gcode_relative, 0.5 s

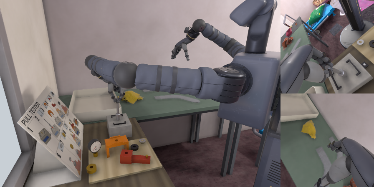R 500 -169 366, 0 0 -100, 100 0 0, 96, tips 15 -12 123, 21 106 124, 4 106 125, -13 107 122, -28 104 102. L 556 319 192, 1 -1 -100, 59 80 -1, 1, tips 16 -39 124, 24 -56 125, 5 -55 125, -10 -42 56, -22 -42 51. Base. Camera -125 812 505, 68 -66 -32, -70 -71 -1

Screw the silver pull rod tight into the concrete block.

T2 G91 G1 X-0.1 Y-0.1 Z0.9 A0.0 B0.1 C-13.8 S0.0
T2 M100 (thumb) -1.9 1.1 -0.1
